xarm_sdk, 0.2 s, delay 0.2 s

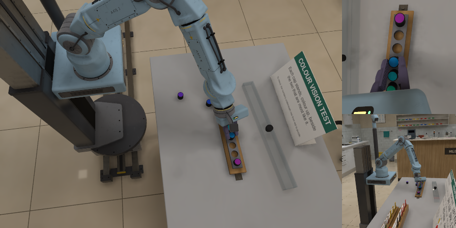R 545 -399 46, 18 -61 -77, -96 -28 0, 21. Base. Camera 320 -659 837, 4 42 -91, 99 -13 -2
arm.set_servo_cartesian([545.3, -398.5, 46.0, -180.0, -39.2, -73.8])
arm.set_gripper_position(253)
base.move(0.0, 0.0, 0.0)

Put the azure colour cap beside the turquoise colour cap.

arm.set_servo_cartesian([545.8, -398.2, 37.2, -180.0, -39.2, -73.8])
arm.set_gripper_position(6)
base.move(0.0, -0.1, 0.0)
